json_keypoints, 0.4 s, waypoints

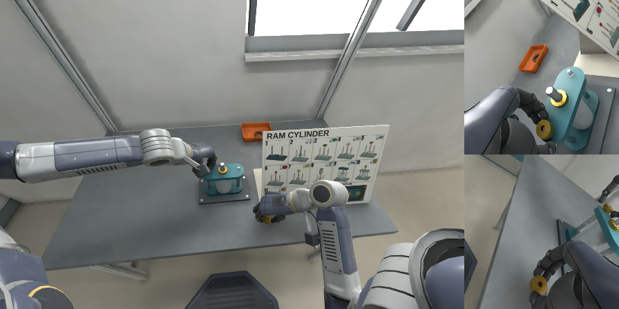R 315 -143 52, 0 0 -100, 33 94 0, 20, tips 15 29 124, 23 64 125, 6 65 125, -10 43 56, -22 42 51. L 462 54 153, 0 0 -100, -79 62 0, 33, tips 15 -23 124, 24 -71 125, 6 -71 125, -10 -40 65, -22 -39 59. Base. Head -5 50. Camera 109 -7 648, 64 -6 -77, -9 -100 0
{"right": {"points": [314.5, -143.4, 171.8, 308.1, -162.3, 51.8, 321.5, -124.4, 51.9], "thumb": [14.6, 29.3, 123.6], "index": [23.3, 64.4, 124.8], "middle": [6.0, 64.5, 124.9], "ring": [-10.1, 43.1, 55.7], "little": [-21.8, 41.8, 51.3]}, "left": {"points": [462.3, 53.3, 272.6, 441.2, 70.2, 152.7, 483.0, 37.5, 152.5], "thumb": [15.2, -22.8, 124.1], "index": [23.6, -70.6, 124.9], "middle": [5.9, -71.2, 125.1], "ring": [-9.7, -40.5, 65.5], "little": [-21.5, -39.3, 59.2]}, "base": [0.0, 0.0, 0.000], "head": [-0.086, 0.872]}

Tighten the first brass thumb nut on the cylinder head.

{"right": {"points": [314.7, -143.0, 171.9, 310.8, -155.0, 51.9, 319.3, -131.1, 52.0], "thumb": [15.2, 44.9, 119.0], "index": [21.5, 55.3, 122.7], "middle": [6.0, 57.4, 122.8], "ring": [-10.2, 43.4, 55.5], "little": [-21.4, 41.7, 51.3]}, "left": {"points": [464.1, 53.4, 273.4, 437.2, 50.5, 153.6, 489.8, 55.5, 153.3], "thumb": [15.4, -22.7, 124.1], "index": [23.6, -70.7, 124.9], "middle": [6.5, -70.7, 125.2], "ring": [-9.7, -40.6, 65.3], "little": [-21.4, -39.3, 59.3]}, "base": [0.1, -0.1, 0.000]}
